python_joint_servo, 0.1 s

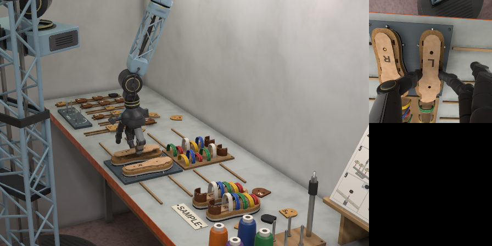R joints 50 69 -6 132 -17 -25 -101, 266 -302 67, 5 -2 -100, 41 91 0, 37, tips 0 -32 176, 30 102 173, 0 28 178, -30 102 173. Torso joints 789. Base. Camera -1354 -1748 1020, 75 56 -36, 60 -80 1
arm.servo_j([0.871, 1.210, -0.107, 2.311, -0.305, -0.439, -1.769])
arm.gripper.move(0.037)
arm.move_thumb(0.000, -0.032, 0.176)
arm.move_index(0.030, 0.102, 0.173)
arm.move_middle(0.000, 0.028, 0.178)
arm.move_ring(-0.030, 0.102, 0.173)
torso.move(0.789)
base.move(0.000, 0.000, 0.000)

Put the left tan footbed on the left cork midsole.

arm.servo_j([0.867, 1.212, -0.111, 2.308, -0.317, -0.438, -1.756])
arm.gripper.move(0.021)
arm.move_thumb(0.000, -0.027, 0.174)
arm.move_middle(0.000, 0.021, 0.176)
arm.move_ring(-0.030, 0.101, 0.173)
torso.move(0.788)
